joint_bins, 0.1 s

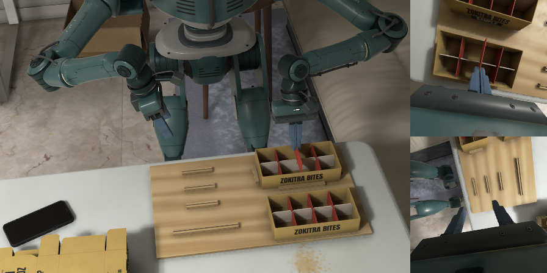R joints 58 42 -47 111 -95 101 -31, 426 -145 205, -1 31 -95, 100 1 -1, 60. L joints 55 50 -73 123 -132 87 70, 420 181 84, 33 1 -94, 1 -100 -1, 0. Torso joints 357. Base. Camera 1681 -139 1301, -74 5 -67, 11 99 -4

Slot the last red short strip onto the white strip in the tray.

128 128 128 128 128 128 128 139 127 128 127 127 127 127 128 1 128 128 128 128
